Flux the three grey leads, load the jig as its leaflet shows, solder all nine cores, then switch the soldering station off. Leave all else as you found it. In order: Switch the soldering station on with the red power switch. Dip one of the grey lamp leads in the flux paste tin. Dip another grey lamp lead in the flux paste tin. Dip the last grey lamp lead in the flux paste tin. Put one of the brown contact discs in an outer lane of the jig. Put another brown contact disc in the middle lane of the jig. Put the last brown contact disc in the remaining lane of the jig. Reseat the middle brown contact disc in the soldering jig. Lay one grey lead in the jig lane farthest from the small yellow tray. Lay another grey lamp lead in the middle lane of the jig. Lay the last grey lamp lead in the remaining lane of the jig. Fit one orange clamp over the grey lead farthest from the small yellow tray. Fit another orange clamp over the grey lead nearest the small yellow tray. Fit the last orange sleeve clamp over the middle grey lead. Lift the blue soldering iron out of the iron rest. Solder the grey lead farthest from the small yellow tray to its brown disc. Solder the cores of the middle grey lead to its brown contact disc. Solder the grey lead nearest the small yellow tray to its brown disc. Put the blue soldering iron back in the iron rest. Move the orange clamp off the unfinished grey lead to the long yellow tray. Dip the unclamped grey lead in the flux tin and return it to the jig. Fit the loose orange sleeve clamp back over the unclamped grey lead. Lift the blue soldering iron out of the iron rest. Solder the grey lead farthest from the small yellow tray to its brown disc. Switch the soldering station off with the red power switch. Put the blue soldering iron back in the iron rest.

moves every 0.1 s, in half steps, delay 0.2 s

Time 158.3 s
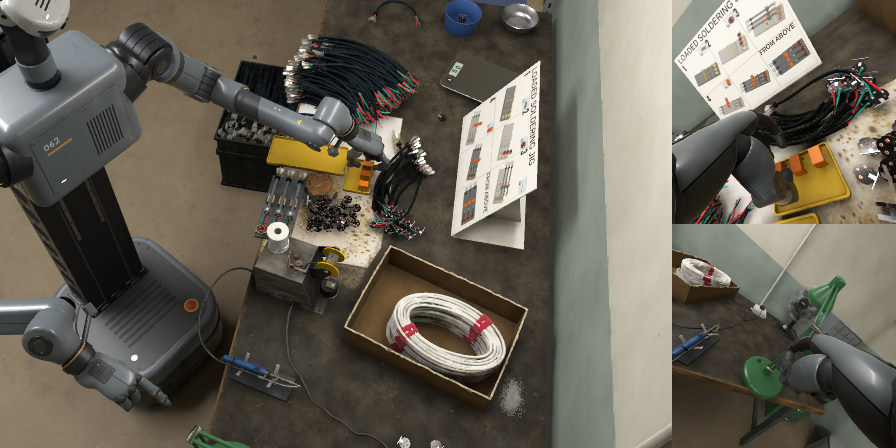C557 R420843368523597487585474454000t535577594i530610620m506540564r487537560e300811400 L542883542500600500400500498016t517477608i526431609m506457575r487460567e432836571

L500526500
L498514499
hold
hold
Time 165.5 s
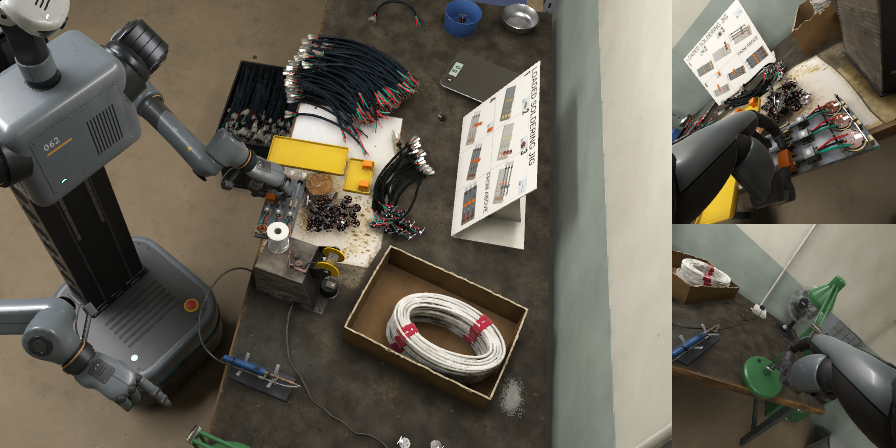C557 R420843368523597487585474454000t535577594i530610620m506540564r487537560e300811400 L478888519500600500400500497013t515474608i526434611m506455564r486457556e383831574

L509462505500508500500
L527472508502520501500t501499500i500499499m500501504r500501504
L543486511502530501500i500500499m500500506r500503506
L551494511500536500500t502499500m500500506r500502507
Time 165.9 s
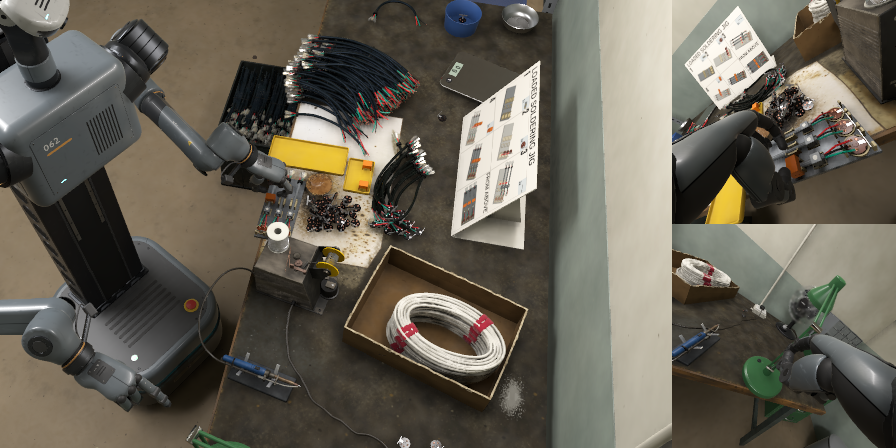C557 R420843368523597488585474454000t535577594i530610620m506540564r487537560e300811400 L480882520500600501400500505013t515474608i526433610m506456564r486457557e386830578

L553498512498538499500i500501499m500500506r500501506
L551500511498538499500m500500505r500500504
L551500511500536500500m500500504r500500503
L551500511500536500500
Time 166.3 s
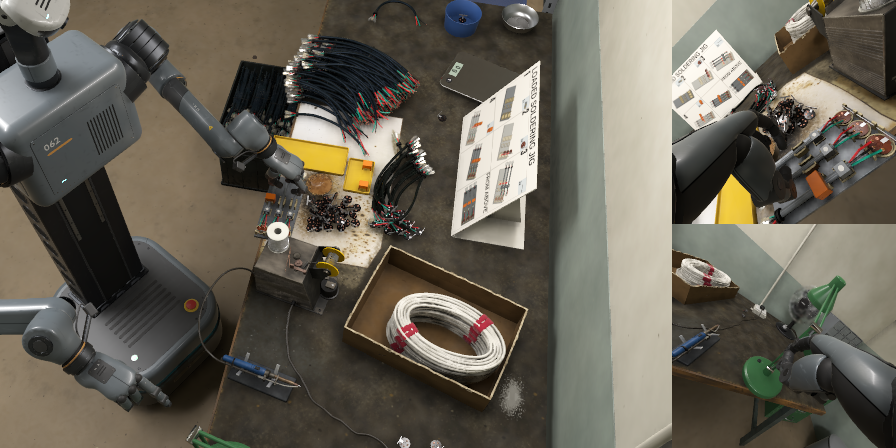C557 R420843368523597487585474454000t535577594i530610620m506540564r487537560e300811400 L491881522500600500405500532012t517473608i526434609m506456572r487460565e400826588

L553500512500536500500
L551500511500536500500
L551500511498536499500
L551500511498536501500
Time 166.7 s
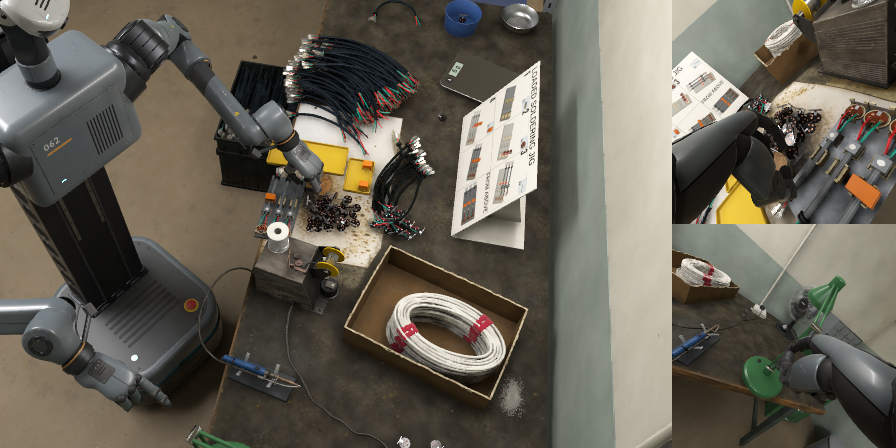C557 R420843368523597487585474454000t535577594i530610620m506540564r487537560e300811400 L503881524500600501417500556011t517473608i526434609m506456574r487460566e416817595

L551500511499536502500
L549502511500536500500e589426510
L549502511500536500500e588426500
L551500511500536500500e581438487
